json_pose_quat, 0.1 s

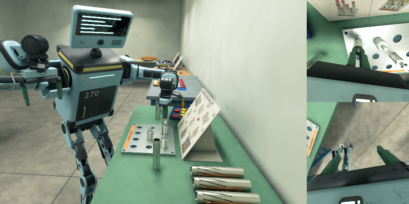R 346 -392 317, 1 1 -100, -1 -100 -1, 110. L 451 242 100, -1 -1 -100, 35 -94 0, 11. Base. Camera 1167 -651 542, -64 71 -29, 73 68 2
{"right": {"position": [0.346, -0.392, 0.317], "rotation": [0.005, -1.000, 0.005, -0.003], "gripper": 0.110}, "left": {"position": [0.451, 0.242, 0.100], "rotation": [0.002, 0.984, 0.178, -0.006], "gripper": 0.011}, "base": [0.000, 0.000, 0.000]}

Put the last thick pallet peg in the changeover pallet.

{"left": {"position": [0.451, 0.242, 0.094], "rotation": [0.001, 0.984, 0.178, -0.006], "gripper": 0.000}}
